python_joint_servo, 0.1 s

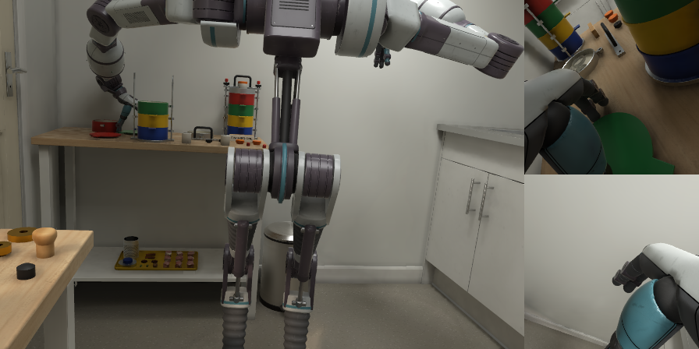R joints 77 73 -25 118 -110 88 -146, 650 -428 1158, 0 0 -100, 100 0 0, 119, tips 21 -14 152, 30 130 154, 6 130 155. L joints -60 123 43 52 165 -71 -118, 706 603 796, 0 -5 -100, -12 99 -6, 119, tips 21 22 147, 30 -138 149, 5 -121 153. Torso joints 442. Base. Camera -1186 60 1023, 98 -1 -20, 0 -100 7
right.servo_j([1.350, 1.280, -0.445, 2.056, -1.914, 1.532, -2.553])
right.gripper.move(0.119)
right.move_thumb(0.021, -0.014, 0.152)
right.move_index(0.030, 0.130, 0.154)
right.move_middle(0.006, 0.130, 0.155)
left.servo_j([-1.052, 2.143, 0.752, 0.908, 2.876, -1.240, -2.058])
left.gripper.move(0.119)
left.move_thumb(0.021, 0.022, 0.147)
left.move_index(0.030, -0.138, 0.149)
left.move_middle(0.005, -0.121, 0.153)
torso.move(0.442)
base.move(0.000, 0.000, 0.000)

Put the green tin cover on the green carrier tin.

right.servo_j([1.351, 1.279, -0.445, 2.055, -1.914, 1.533, -2.553])
left.servo_j([-1.057, 2.143, 0.755, 0.904, 2.881, -1.244, -2.062])
left.gripper.move(0.114)
left.move_middle(0.005, -0.108, 0.154)
